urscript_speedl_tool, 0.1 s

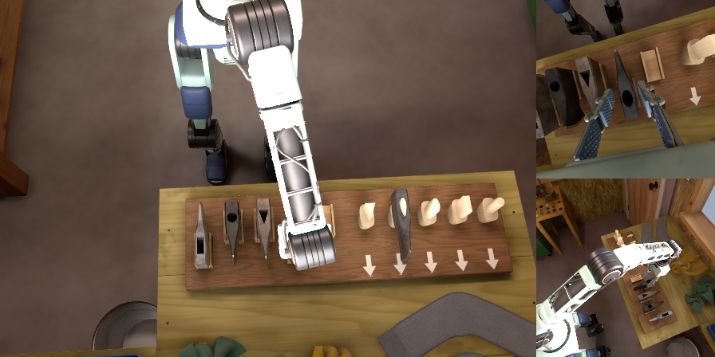R 63 1115 288, -2 95 33, 100 0 6, 47. Base. Camera 1262, 0 94 35, 100 0 0

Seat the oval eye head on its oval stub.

speedl(in_tool([-0.004, 0.003, 0.105, 0.00, 0.00, 0.00]), a=5)
rq_move(168)
set_base([0.000, 0.000, 0.00])
